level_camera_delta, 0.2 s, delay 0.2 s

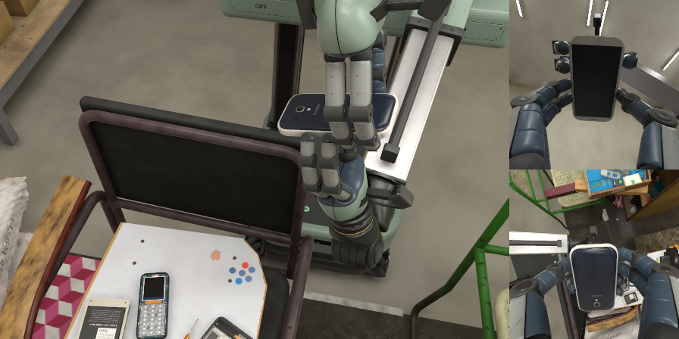R 119 341 351, 30 95 -14, -36 -2 -93, 63, tips 0 -40 145, 12 40 146, -12 40 146. L 83 369 364, -28 -96 9, 35 -2 94, 58, tips 0 38 145, 12 -37 146, -12 -37 146. Camera 739, 0 78 63, 100 0 0

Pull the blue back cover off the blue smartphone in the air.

R498499501500500501506t500497500i500502500m500502500 L500500500500500500485t500472492i500523495m500523495
